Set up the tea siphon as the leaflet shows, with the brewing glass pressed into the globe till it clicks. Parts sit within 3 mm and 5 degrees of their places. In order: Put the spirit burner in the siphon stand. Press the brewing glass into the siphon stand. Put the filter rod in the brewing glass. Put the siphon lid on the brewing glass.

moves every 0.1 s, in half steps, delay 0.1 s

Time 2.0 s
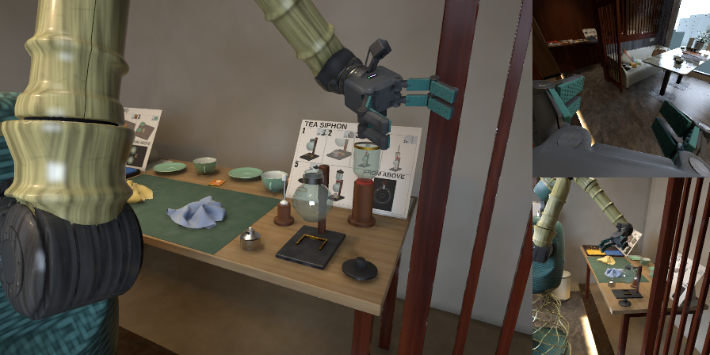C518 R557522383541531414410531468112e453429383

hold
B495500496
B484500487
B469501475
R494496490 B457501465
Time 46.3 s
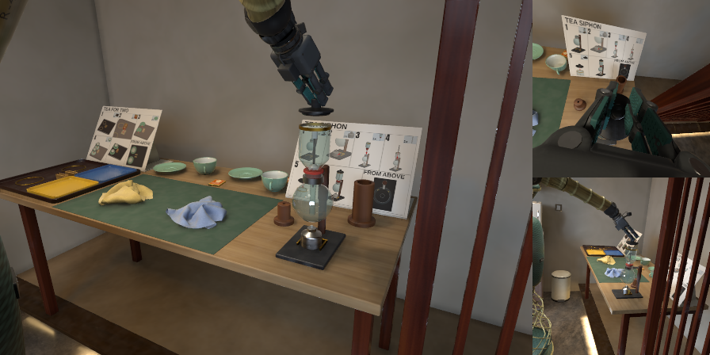C518 R528517458549568554574500433022e479442314

hold
hold
R500512500
R500526500
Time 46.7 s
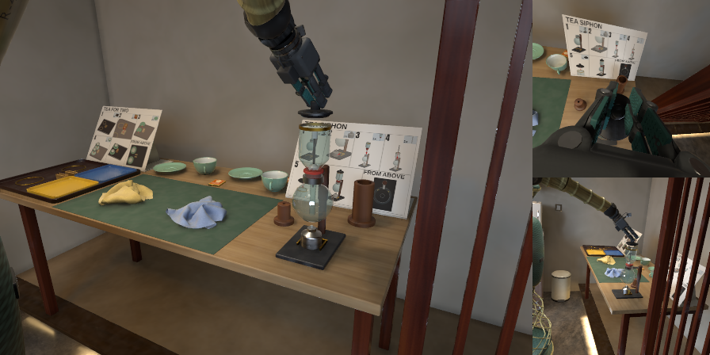C518 R528518458549568554574500433022e479442314

R500528500
R500520500
R498514499
R497512501
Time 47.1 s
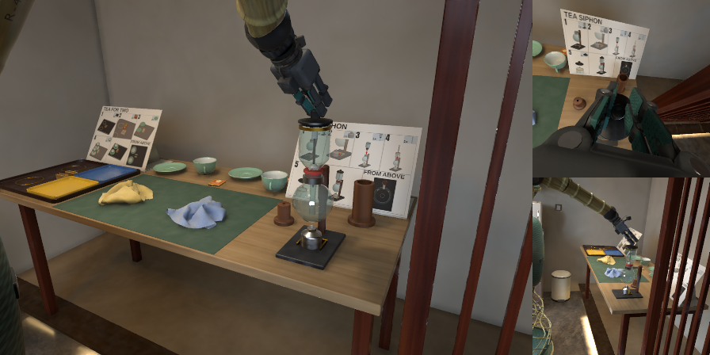C518 R528524458549568554574500433022e479442316

hold
hold
R500498500
hold
R500500500500500500538
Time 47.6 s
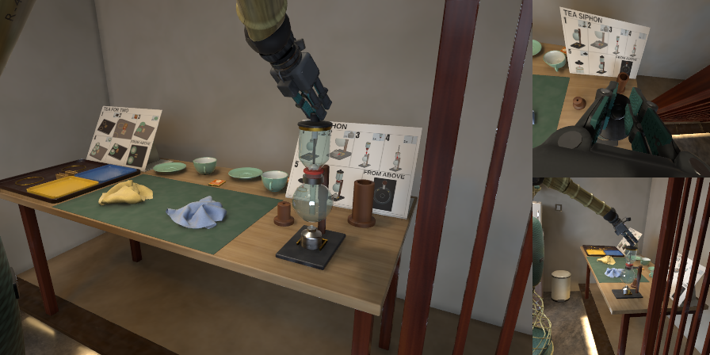C518 R528525458549568554574500433022e479442317

hold
hold
hold
R498496499500500500530
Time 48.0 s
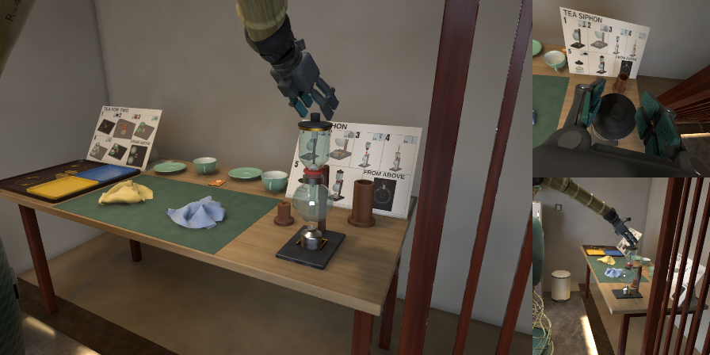C518 R528525458549568554574500433060e479442317

R489480490
R478460477
R462448459e475482446
R449448446e472480430
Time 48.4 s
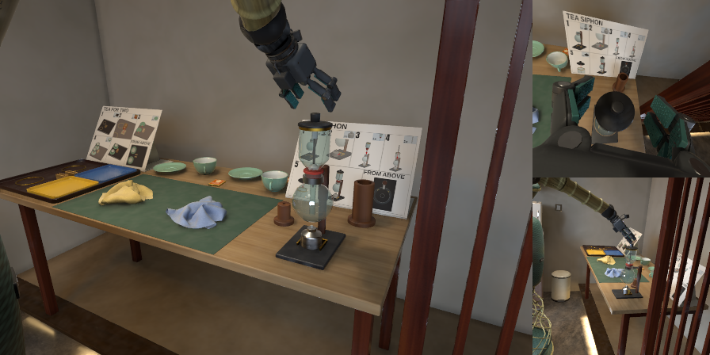C518 R525519455549568554574500433090e478441313

R446454442e496498422
R451466448e526518422
R467480461e541528440
R479488475e540526461
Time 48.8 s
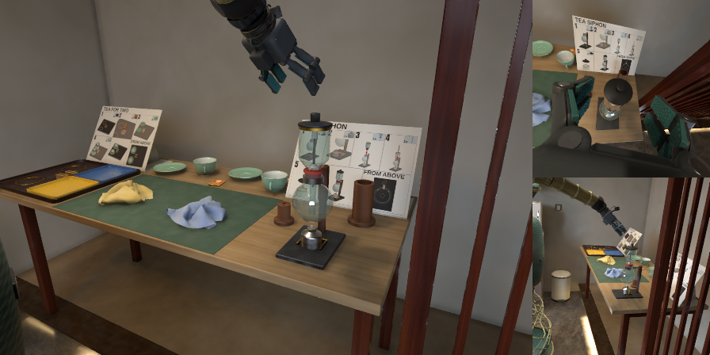C518 R514510443549568554574500433090e477440297

R488494491e524518481
Re508508495
hold
hold
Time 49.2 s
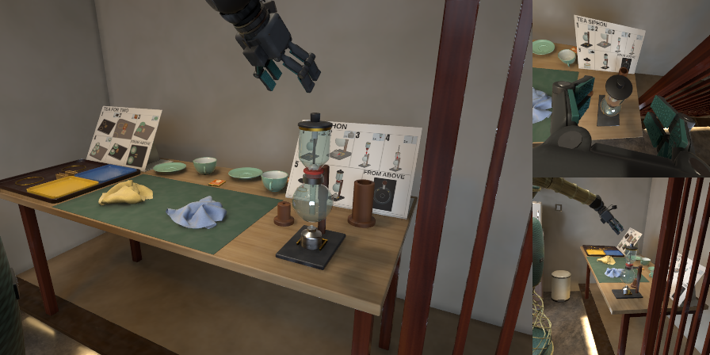C518 R512509441549568554574500433090e482444292

hold
hold
hold
hold
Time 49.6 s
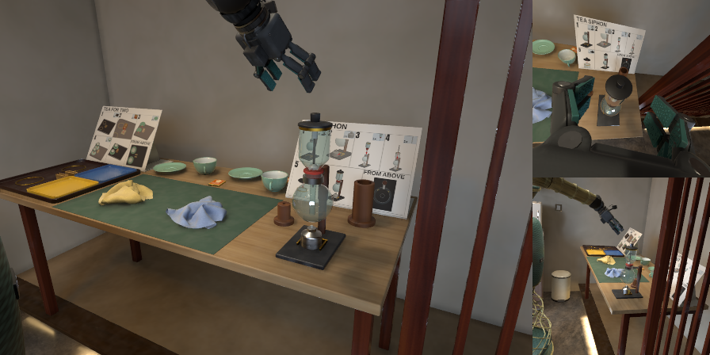C518 R512509440549568554574500433090e482444292

hold
hold
hold
hold
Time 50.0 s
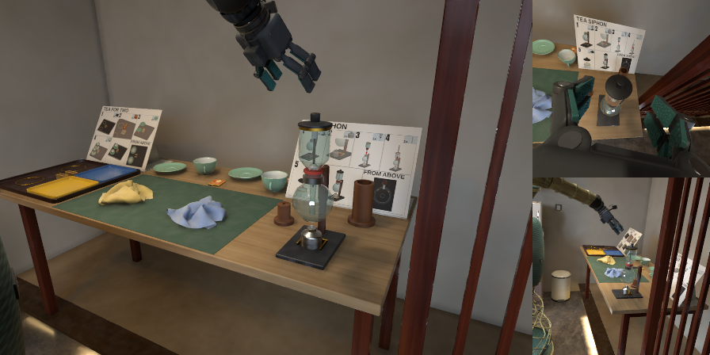C518 R512509440549568554574500433090e482444292

done
